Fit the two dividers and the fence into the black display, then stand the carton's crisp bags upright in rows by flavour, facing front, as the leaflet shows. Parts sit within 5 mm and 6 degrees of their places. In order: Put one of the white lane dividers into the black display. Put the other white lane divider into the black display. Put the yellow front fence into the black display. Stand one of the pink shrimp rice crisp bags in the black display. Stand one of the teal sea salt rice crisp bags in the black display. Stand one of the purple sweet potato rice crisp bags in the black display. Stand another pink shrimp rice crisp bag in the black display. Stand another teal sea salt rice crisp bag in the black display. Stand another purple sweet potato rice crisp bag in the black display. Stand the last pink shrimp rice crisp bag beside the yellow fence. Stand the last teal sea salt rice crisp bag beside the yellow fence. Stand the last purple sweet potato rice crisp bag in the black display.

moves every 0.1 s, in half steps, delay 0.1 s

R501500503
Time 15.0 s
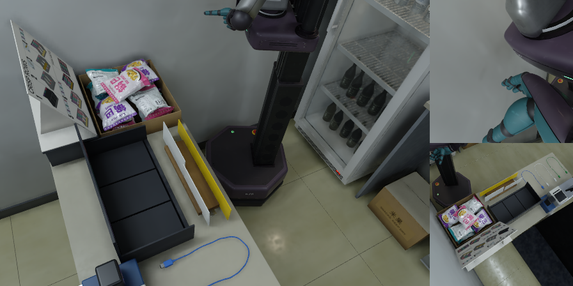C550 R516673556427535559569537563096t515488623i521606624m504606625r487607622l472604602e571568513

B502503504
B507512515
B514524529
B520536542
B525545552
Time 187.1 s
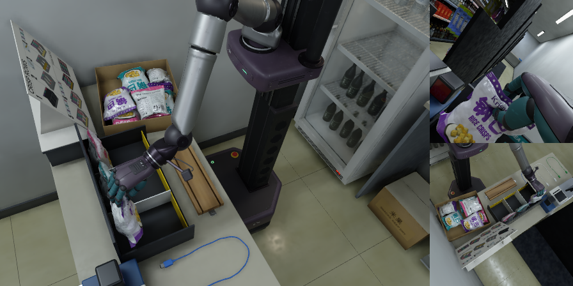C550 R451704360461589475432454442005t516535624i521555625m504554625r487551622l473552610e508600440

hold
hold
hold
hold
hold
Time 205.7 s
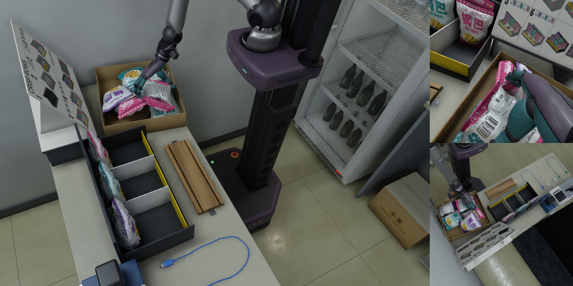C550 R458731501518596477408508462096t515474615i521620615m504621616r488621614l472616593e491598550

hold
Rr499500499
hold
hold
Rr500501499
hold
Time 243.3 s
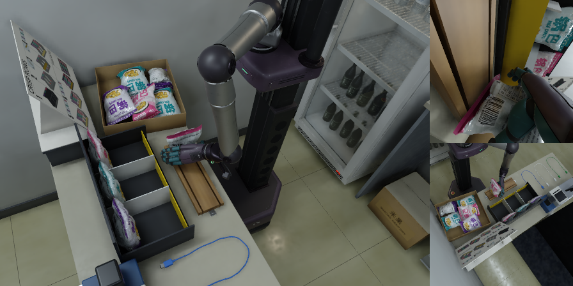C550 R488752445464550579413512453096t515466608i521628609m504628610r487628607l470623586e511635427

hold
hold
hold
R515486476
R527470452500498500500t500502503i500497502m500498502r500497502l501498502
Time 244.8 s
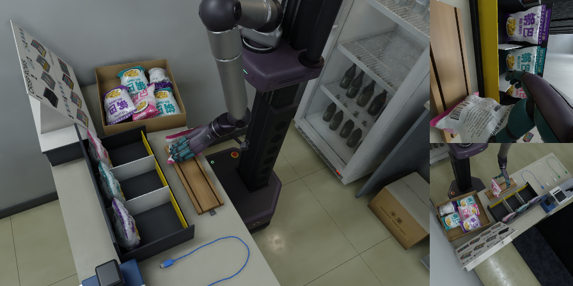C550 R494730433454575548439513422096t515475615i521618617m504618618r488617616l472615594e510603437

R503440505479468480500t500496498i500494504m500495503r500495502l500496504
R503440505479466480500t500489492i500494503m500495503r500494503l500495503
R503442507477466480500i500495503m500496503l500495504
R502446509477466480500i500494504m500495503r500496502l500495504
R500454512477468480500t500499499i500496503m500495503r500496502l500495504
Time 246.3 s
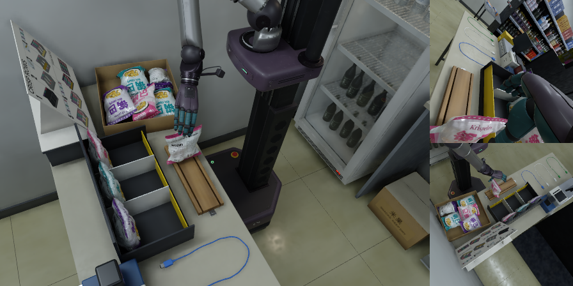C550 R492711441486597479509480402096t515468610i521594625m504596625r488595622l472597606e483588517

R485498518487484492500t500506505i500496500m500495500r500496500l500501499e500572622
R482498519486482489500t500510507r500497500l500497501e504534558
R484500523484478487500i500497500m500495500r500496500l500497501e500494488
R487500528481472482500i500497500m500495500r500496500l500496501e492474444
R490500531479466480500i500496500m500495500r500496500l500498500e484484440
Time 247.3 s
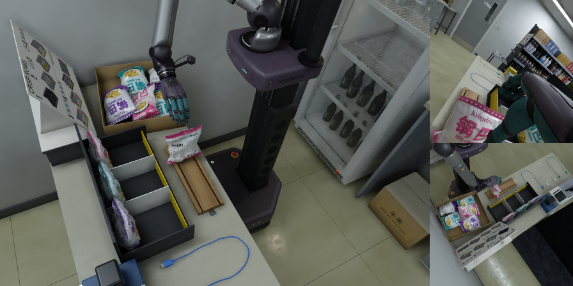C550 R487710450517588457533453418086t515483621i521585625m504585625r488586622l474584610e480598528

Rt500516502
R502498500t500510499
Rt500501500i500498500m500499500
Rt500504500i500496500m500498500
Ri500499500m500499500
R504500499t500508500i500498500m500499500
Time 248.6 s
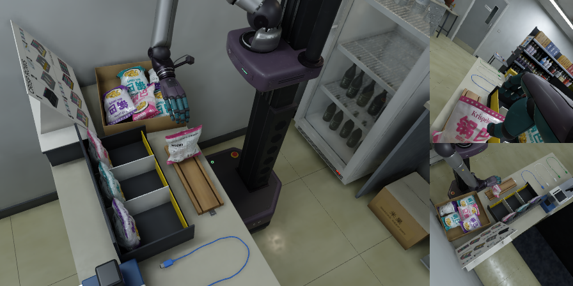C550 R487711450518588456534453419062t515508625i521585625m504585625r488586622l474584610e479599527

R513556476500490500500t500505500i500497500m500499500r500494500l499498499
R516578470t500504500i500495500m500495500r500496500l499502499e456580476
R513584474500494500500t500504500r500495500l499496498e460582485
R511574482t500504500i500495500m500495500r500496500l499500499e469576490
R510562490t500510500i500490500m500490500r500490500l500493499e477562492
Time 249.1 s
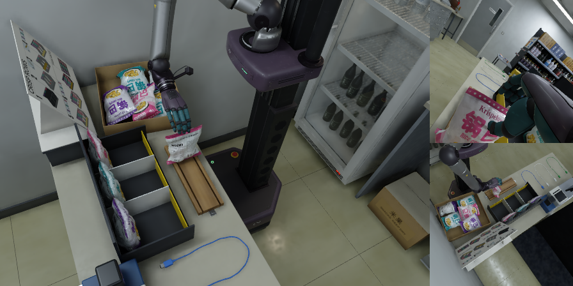C550 R489722445521588457537453420055t515512625i521581625m504582625r488581622l473583610e473610524

R507540493t500511500i500488500m500488500r500488500l500489500e487540496
R505522497t500511500i500488500m500488500r500488500
Rt500511500i500488500m500488500r500488500l500488500
Rt500511500i500489500m500489500r500495500l500489500
Rt500511500i500494500m500495500r500494500l500495500
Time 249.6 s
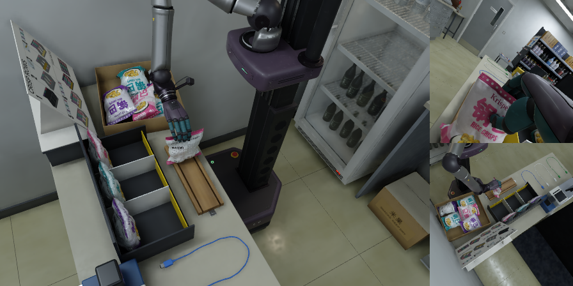C550 R490730444521588457538453420027t515524625i521567626m504567625r488565622l473569609e470619523

Rt500506500i500495500m500495500l500495500
Rt500504499m500499500r500493500l500494500
Rt500508497i500494498m500496499r500492500l500492500
Rt500511497i500493498m500496499l500493500
Rr500495499
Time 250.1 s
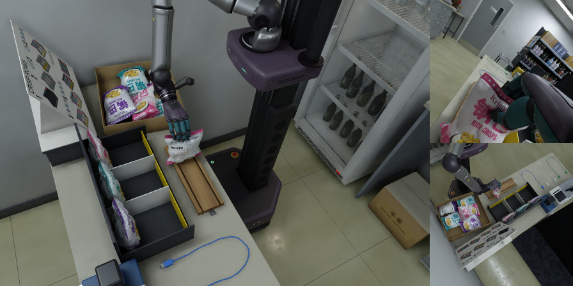C550 R490731444520588457538453420014t515531625i521560626m504560626r488557622l472558610e470619523

hold
hold
R502466502500502500500
R500430502500508500500i500496499m500499500
R493398503500516502500t500507498e540408528
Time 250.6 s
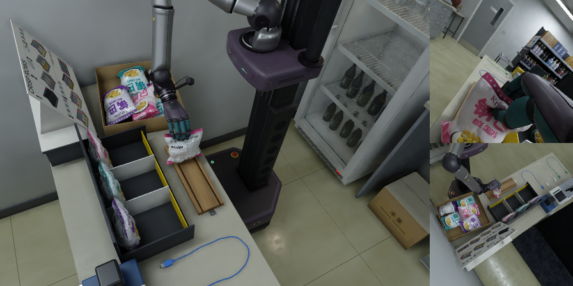C550 R490729444520588457537453420007t515535624i521557625m504557625r487553622l472555610e470617523

R483388503502524502500l500499500e552402540
R466406506502534502500r500498500e552420548
R452430507500540500500i500496499m500499499e546446551
R441456510500544502500
R435468509500546502500
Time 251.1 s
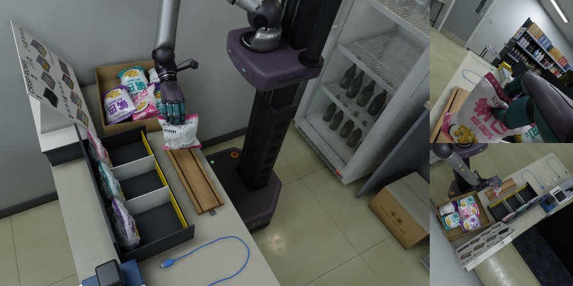C550 R484710445511589455522454414005t515536624i521556625m504556625r487552622l472554610e480599531

R436476507500546502500m500499500
R432478504502548502500
R433482500502548502500t500507498l500499500e517522560
R434484496502548502500e514534557
R434488492500546502500e505532540
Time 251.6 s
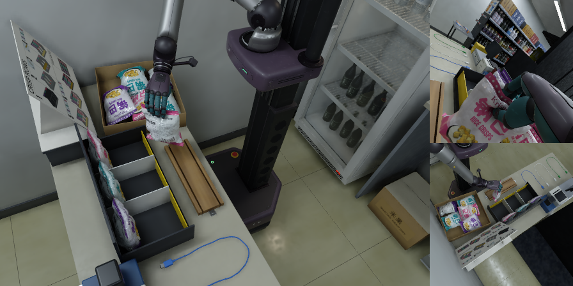C550 R469704445494589455492455411004t515536624i521555625m504555625r487552622l472554610e485599542

R433492488500546502500e494512501
R432496483502546502500r500499500
R431500479501548504500
R429502477503548505500
R427502477503548505500
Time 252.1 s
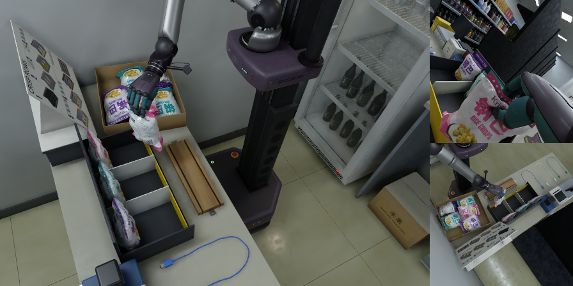C550 R453703443479589460462455419004t515536624i521555625m504555625r487551622l472553610e484600540

R427502475503548505500
R427502475501548504500
R435502476501544504500
R445500480501536504500
R466498486501524504500
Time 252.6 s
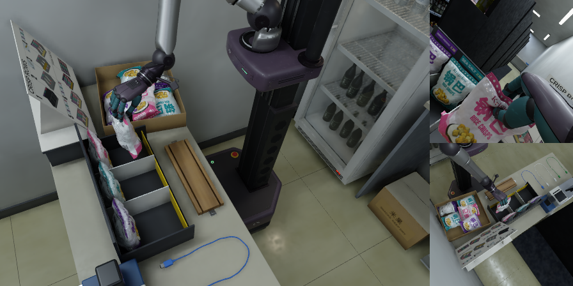C550 R437704438466589471437455436004t515536624i521555625m504555625r487551622l472553610e479596519

R483498493
R496498499502504502500
hold
hold
hold
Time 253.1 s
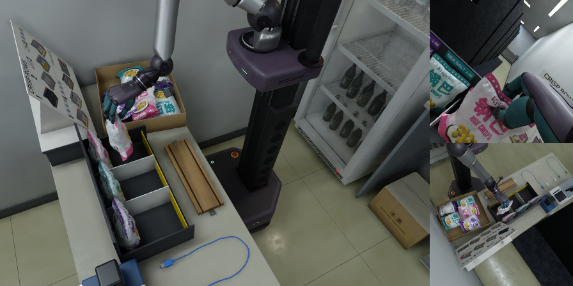C550 R432704436461589475432455443004t515536624i521555625m504555625r487551622l472553610e478595512

hold
hold
hold
hold
hold
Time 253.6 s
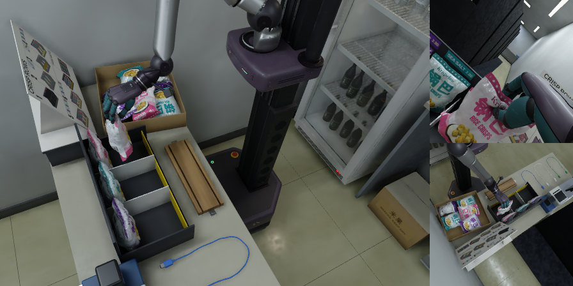C550 R432704436461589476432455442004t515536624i521555625m504555625r487551622l472553610e478595512

hold
R506496491510500510500e500496476
R511494484519500518500e504488446
R517494475528498525500
R519496475529498528500
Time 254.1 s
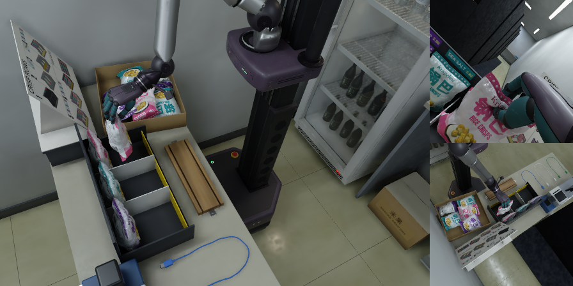C550 R433704435457588480434454440004t515536624i521555625m504555625r487551622l472553610e478595509

R518512479528498525500
R515528482523500520500
R513540482514500513500
R514546480
R511550484500500502500
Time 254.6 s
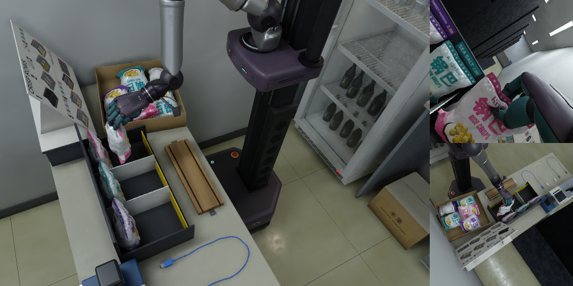C550 R435707431443582495442456431004t515536624i521555625m504555625r487551622l472553610e478596493

R505556495494500499500
R496560513485500493500e465568526
R484562532476500487500
R478560541472500487500
R479558539474500487500
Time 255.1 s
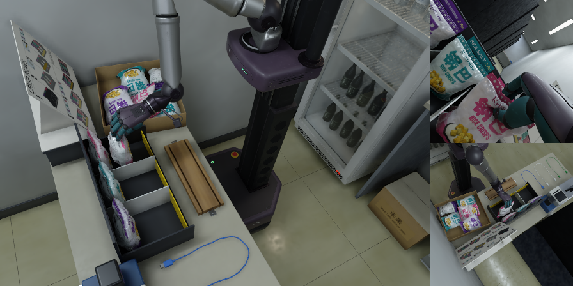C550 R435720430445583490441453434004t515536624i521555625m504555625r487551622l472553610e471609493

R485552526481500491500t500501499i500502500m500504500r500505500l499505500
R494544513t500491500i500512500m500513501r500511500l499512501
R497528504t500484500i500517500m500517500r500521500l500521500
R500514502t500484500i500516499m500515500r500518500l501518499
Rt500487500i500510500
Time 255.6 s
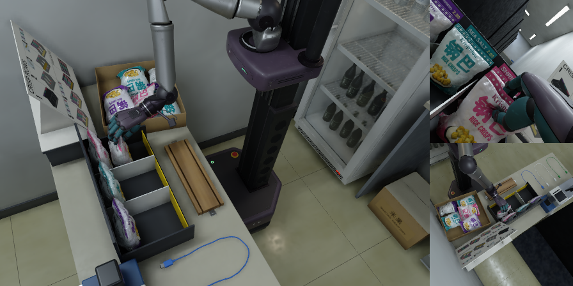C550 R432730435451585479438449440021t515529624i521565625m504566625r487562622l471564611e467621501

Rt500491500i500504500r500505499l501505499
Rt500493500
hold
Rt500497500i500499500l500501500
Rt500499500
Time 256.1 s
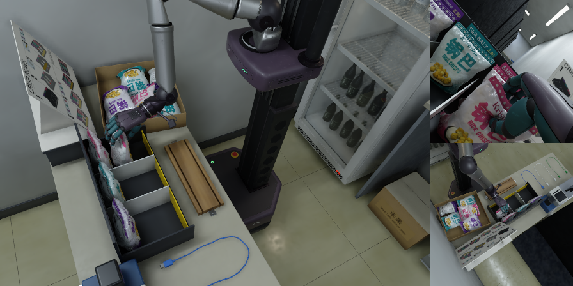C550 R432731435451585479438449440044t515516624i521575625m504574625r487574621l473576609e467621501

R504488503t501504500r500496500l500496500
R509466504t500503500i500501500m500501500r500501500l500501500
R515442507r500502500
R519428509r500504500l500504500
R522420512t500495500i500506500m500505500r500507500l500506500e525426519
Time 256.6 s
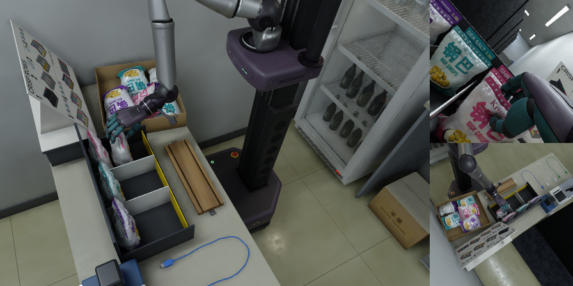C550 R433726435451585479438449440042t515518624i521575625m504575625r487574621l473576609e468617502

R528416513t500494500i500506500m500506500r500507500e531422522
R532422516t500492500i500508500m500508500r500508500l500508500e531426522
R528436515
R522456512l500503500
Rl500501500
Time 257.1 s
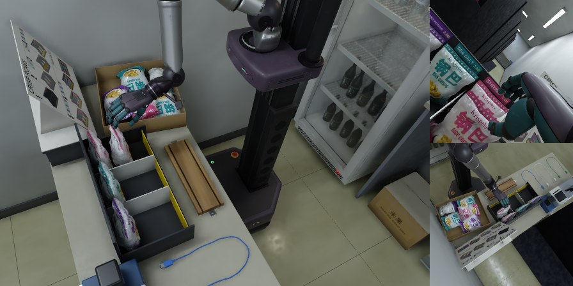C550 R439710438451584479438449440057t515511624i521583625m504583625r487584621l473586609e474601506

hold
R502496502
hold
R502498502
hold
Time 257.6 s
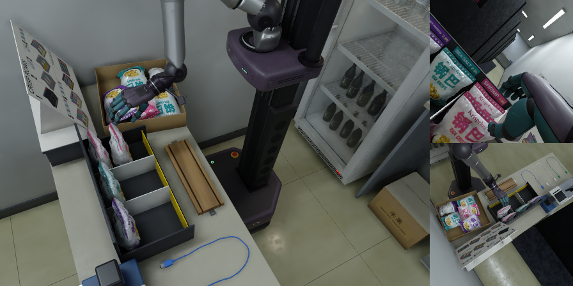C550 R440707439451585479438449440059t515510624i521584625m504584625r487585621l473587609e476598506

hold
hold
hold
hold
hold
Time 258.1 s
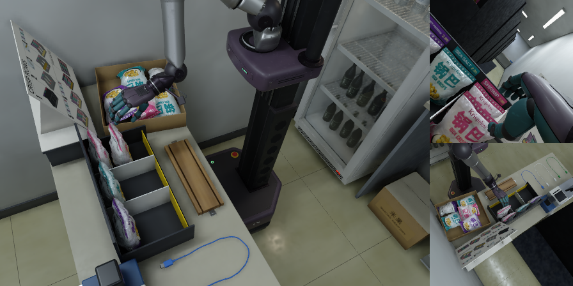C550 R440707439451585479438449440059t515510624i521584625m504584625r487585621l473587609e476598506

hold
hold
R499496530507506495500t500496500i500504500m500504500r500504500l500502500
R495494560514510490500t500495500i500505500m500505500r500505500l500504499
R491492592521516484500t500490500i500510500m500510500r500510500l500508498
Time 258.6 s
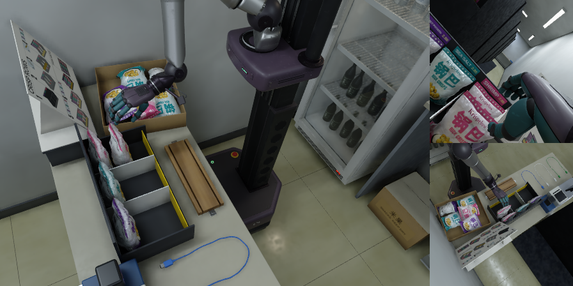C550 R440707440451585480437450440061t515509624i521584625m504585625r487585621l473588609e476597507

R490492608524520480500t500496500i500504500m500504500r500504500l500504499
R489492616526522478500t500488500i500511500m500511500r500510500l500509496
R488492620529522477500t500496500i500504500m500504500r500504500l500503499
R486496619529522477500t501487499i500510500m500513500r501510500l500508496e550444505
R482500619528522479500t500496500i500504500m500505500r500505500l499505498e541456497
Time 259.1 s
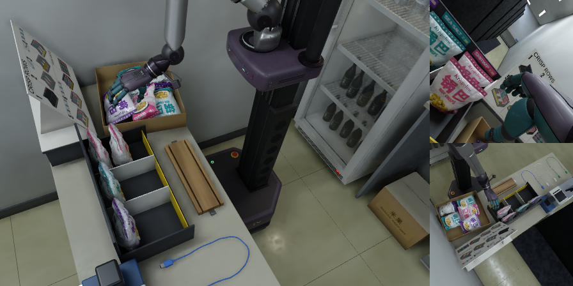C550 R438706463463593502423470443086t515496624i521598625m504597625r487597622l473596606e486584510

R475512615528522479500t500488497i500512496m500513498r500513497l500508495e525474488
R468526610526522478500t500497499i500503499m500504500r500505500l500504498
R459544600526520480500t500490495i500512494m500511496r500511496l500508495
R453558591524518482500t500494497i500511495m500505497r500505498l499507496
R447572578521516486500t500492495i500510494m500508495r500508495l500507495
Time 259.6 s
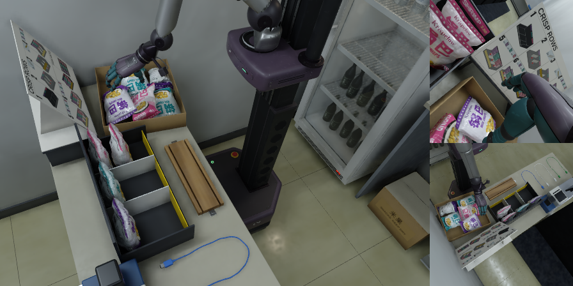C550 R433711488480595526412494453096t515486622i521606624m504609624r487609620l472606601e490579508

R443580567519514487500t500496498i500506496m500503498r500504498
R442584561516514489500t499495497i500510494m500505497r500505497l500505496
R443582555516512489500t500497499i500507495r500504498l500504496
R453566544512510492500t498497498i500506495m500503498
R468548531509506494500t501498499
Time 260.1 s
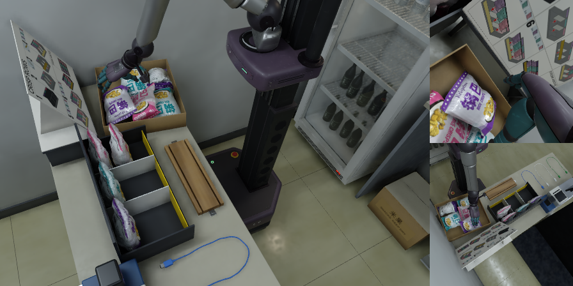C550 R421728503495592540407510463096t514477617i521615620m504618619r487618615l472614595e479593498

R482526519t499499499
Rt501500499
hold
R502500500
hold
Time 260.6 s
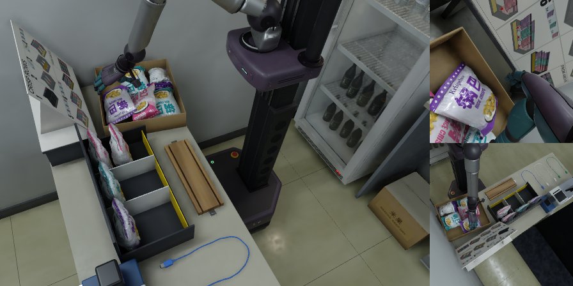C550 R417734508499590543407515466096t515476616i521618616m504619618r487620614l473613596e475600494

hold
R514478521502500502500t500500501i500499501m500499501r500499500
R529456544503502505500t500501502i500498502m500498502r500498501l499501499
R543434567507504507500t500503502i500498501m500498501
R551424578507504507500t500501501i500497502m500497502r500497502l499500500e541430556
R554420583507504507500t500502501m500498500e548428560
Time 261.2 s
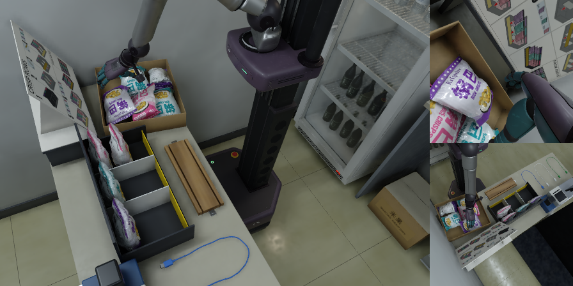C550 R420728513497589545406513468096t515477617i521617618m504617619r487618615l473612597e478595498

R555422587507504505500t500504502i500496502m500498501e554430561
R554440593509504506500t500501500i500499500
R548466596511504508500t500498499i500502499m500502499r500502499l499504497
R533518587509504508500
R513566572507502507500t500496498i500505497m500504497r500504497l500504496
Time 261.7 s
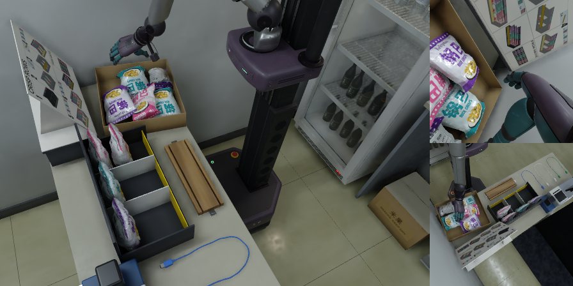C550 R430715530494586550405510471096t515480619i521614619m504615620r487616617l472611598e488582512

R498602555507502505500t498497498l500503497
R490612541505502505500t500497498m500503498r500503498l500503497
R491596527t500498498
R494570519504502503500t501499499i500501499
R500538510e483542515
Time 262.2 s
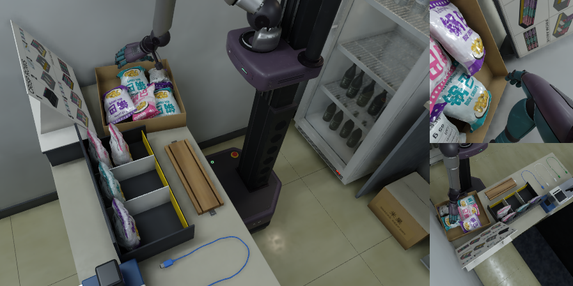C550 R431732545491583555404507473096t514474615i521619616m504620617r487620613l472615594e477599521

R501516504502500502500e492520511
hold
hold
hold
hold
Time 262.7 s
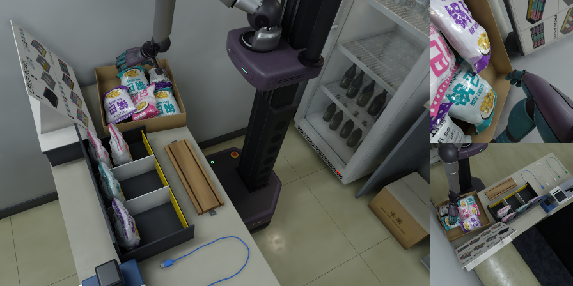C550 R431737546490583555404507473096t515474615i521620615m504620617r487621613l472615594e475604523

R489514506486494497500t500498499i500502499m500502499r500502498l499503497
R477528514472488495500t500496497i500503497m500504497r500504497l499504496
R469540525461484493500
R467544526457482492500t500496497i500503497m500503497r500503497l499504496
R467546526459482492500l499504496
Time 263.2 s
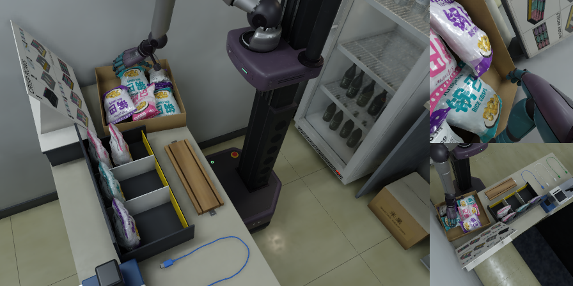C550 R427743547490591541406505466096t515470612i521623613m504624614r487624611l472618592e478607536

R469548527463484493500
R480550523474490497500
R491554517486496499500
R497556506494498501500
R500560500
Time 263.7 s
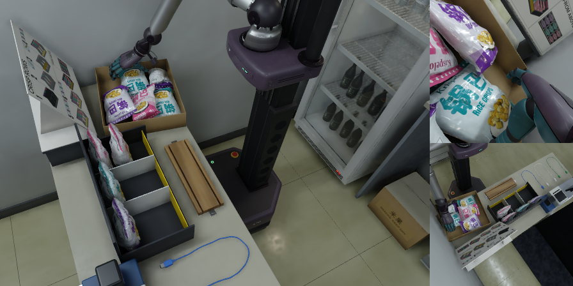C550 R422755551491597521410501457096t515468611i521624611m504625613r487625609l471621588e492625566

R502556498
R502550498
R493532493
R481516484t501501500
R473504479
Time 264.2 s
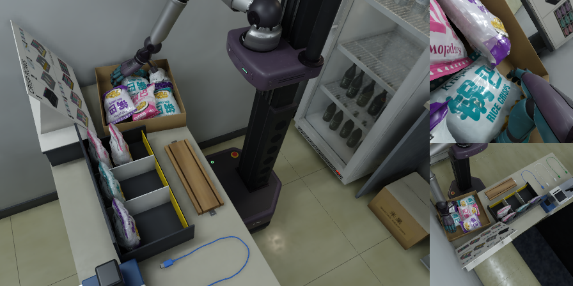C550 R421765551491597520410500457096t514468611i521624611m504625613r487625609l471621588e492637567

R474500477t501501501
R489500482
R505500485t502503502
R516500489
R519500487
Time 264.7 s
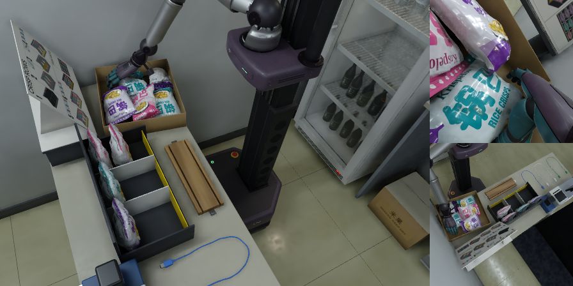C550 R417765547491597520410501457096t514468610i521624611m504625613r487625609l471621588e488638563

R514498490t503502502
hold
hold
hold
Rt503501501
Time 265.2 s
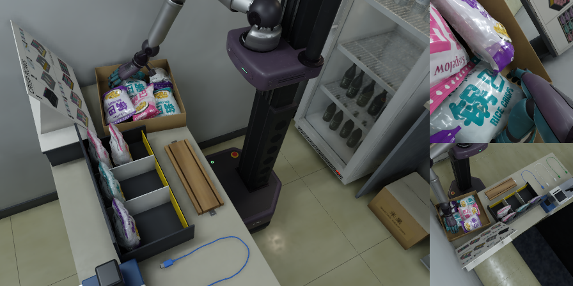C550 R419765546491597520410500457096t515469612i521624611m504625613r487625609l471621588e488637563

hold
hold
Rt502501500
hold
Rt501501500
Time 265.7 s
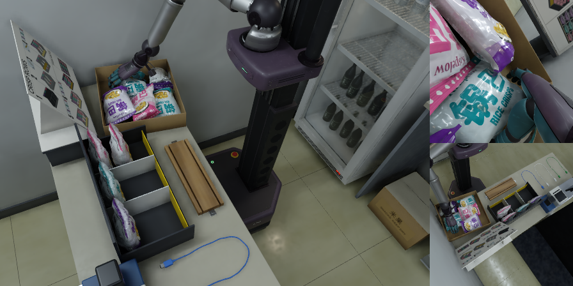C550 R419765546491597520410500457096t516469612i521624611m504625613r487625609l471621588e488637563

hold
hold
R502500498t501501500
hold
Rt501502501i500499501m500498502r500498502l501497503
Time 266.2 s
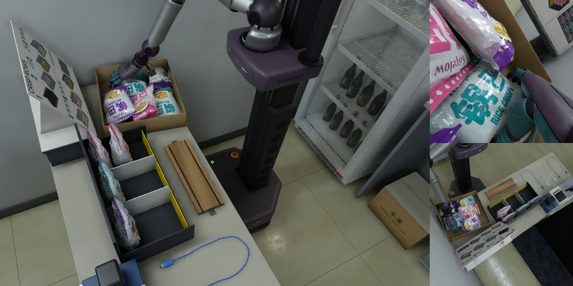C550 R419765546491597520410500457096t515469611i521624611m504625613r487625609l471621588e488637563

R504498499t500508506i500489508m500488509r500489509l501489510
R506498499t500511507l501489510
R509496498t500510507i500489508m500487508r500488508l500489509
R511496498t501508505i500489507m500487506r500486506l500490507
R511494498i500489506m500488504r500486504l501489507
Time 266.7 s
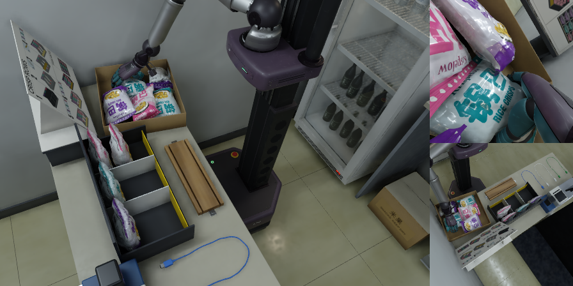C550 R420765546491597520410500457096t513476616i521614619m504613622r487615618l472610598e488636563

R511496498t502505503i500486504m501488502r500488502l501490506
R511498498t502509504i500486502m501489500r500487500
R511498498t501512505i500490501m500488500r500489500l500492503
R511498498t501513504i500491501m500495500r500494500l500497501
Rt501512503i500491501m500495500r500497500
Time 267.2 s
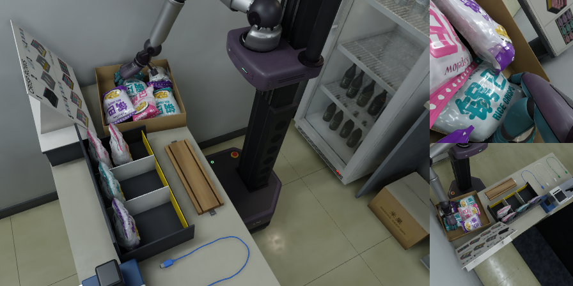C550 R421764545490597520410500457095t514486622i521599624m504594625r487592621l473595607e488635563

Rt501510502l500499501
Rt501509501
Rt501503501i501497501r500497500l500495502
Rt501508501i501494501m500498500r500495500l500494502
Rt501512502i500491501m500497500r500495500l500494501
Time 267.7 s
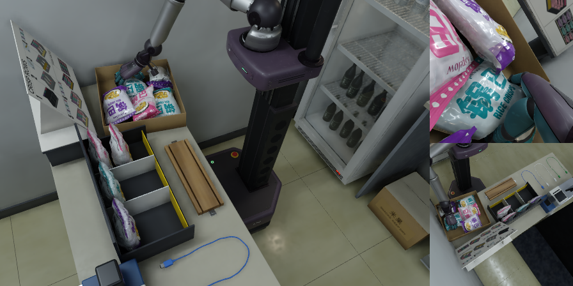C550 R422764545490597520410500457084t514494624i520595625m504591625r487590621l472592608e488634563

Rt501514502m500497500
Rm500497500
R504502501t501509501i501493501r500498500
Rl500499501
Rt501508500i501493500l500498501
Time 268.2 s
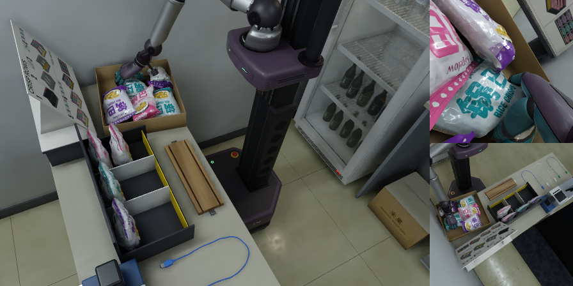C550 R422764545490597520410500457073t514501625i520592625m504588625r487586621l472588609e488634563

Rm500499500
Ri500493500m500498500
Rt500508500i500493500m500497500r500497500l500497500
Rt500506500r500496500l500496500
Rt500504500i500494500
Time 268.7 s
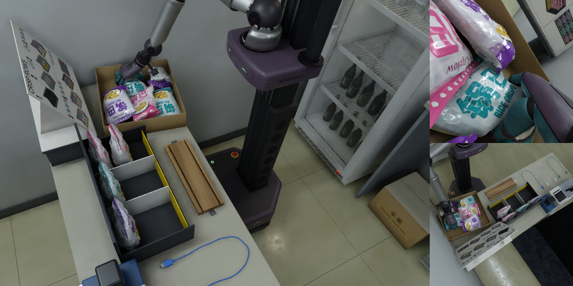C550 R422764545490597520410499457068t515504625i520589625m504586625r487584621l472586609e488634563

Rt501502500m500498500r500497500l500497500
Ri501496501
Rt501502500m500499500r500498500l500498500
hold
Rt500503500
Rt500503500
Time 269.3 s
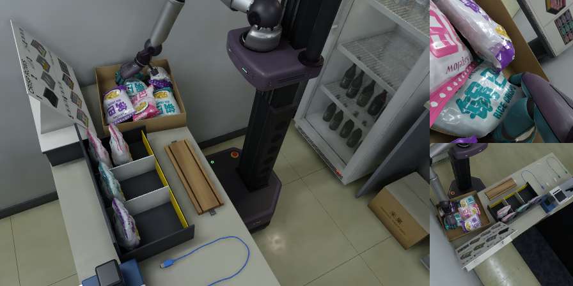C550 R422763545490597520410499457070t515501624i521588625m504584625r487581621l472583609e489634563

Ri500497500
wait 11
R507486497511500504500
R509468496523500510500
R509452496530500514500e442430408
R508444499532500516500r500499500e453432412
